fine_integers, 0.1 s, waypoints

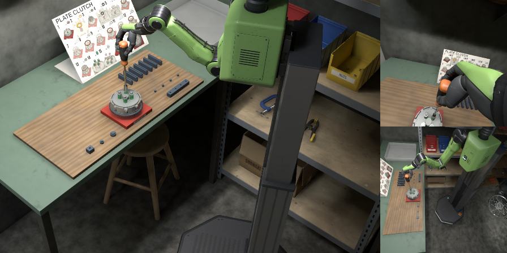R 528 -231 1159, 28 23 -93, 76 -65 7, 26, tips 15 26 124, 24 66 125, 6 69 126, -10 43 56. Base. Camera -8 1325 2317, 12 -72 -69, -98 -20 4
52843,-23105,115942,-27150,-12740,-5539,2645,1484,2625,12397,2373,6644,12494,598,6895,12560,-982,4315,5559,0,0,0

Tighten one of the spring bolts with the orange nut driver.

53039,-23064,115942,-26822,-15206,-3257,1057,2102,3910,12089,2258,6077,12321,561,6042,12336,-981,4324,5562,0,0,-1
